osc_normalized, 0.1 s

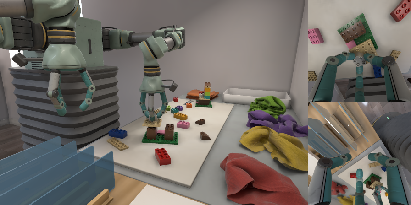R 351 -282 190, 0 0 -100, -34 94 0, 47, tips 0 -31 146, 28 16 146, -27 16 147. L 431 15 93, 1 2 -100, 35 -94 -1, 25, tips 0 19 145, 18 -10 146, -18 -11 145. Base. Camera 758 -608 317, -45 86 -24, 89 46 0

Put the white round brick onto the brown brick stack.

[0.000, 0.000, 0.000, 0.000, 0.000, 0.000, 0.34, 0.000, 0.000, 0.000, 0.000, 0.000, 0.000, 0.000, 0.000, 0.000, 0.000, 0.000, 0.000, 0.000, 0.000, 0.000, 0.86, 0.000, 0.000, 0.000, 0.000, 0.000, 0.000, 0.000, 0.000, 0.000, 0.000, 0.000, 0.000]
